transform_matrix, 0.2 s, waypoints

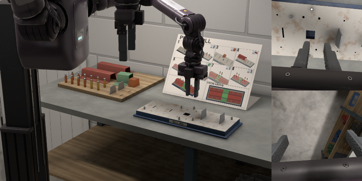R 350 -273 428, 0 0 -100, 0 100 0, 110. L 505 262 122, 1 0 -100, 92 -39 1, 26. Base. Camera 592 -1474 746, -17 93 -33, 98 18 -1
right matrix: -1.000 0.001 -0.003 0.350 0.000 1.000 0.002 -0.273 0.003 0.002 -1.000 0.428; gripper: 0.110
left matrix: 0.392 0.920 0.008 0.505 0.920 -0.392 -0.004 0.262 0.000 0.009 -1.000 0.122; gripper: 0.026
base: 0.000 0.000 0.000

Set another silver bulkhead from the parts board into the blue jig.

right matrix: -1.000 0.000 -0.001 0.349 0.000 1.000 0.001 -0.272 0.001 0.001 -1.000 0.429
left matrix: 0.391 0.920 0.003 0.460 0.920 -0.391 -0.004 0.290 -0.003 0.004 -1.000 0.123
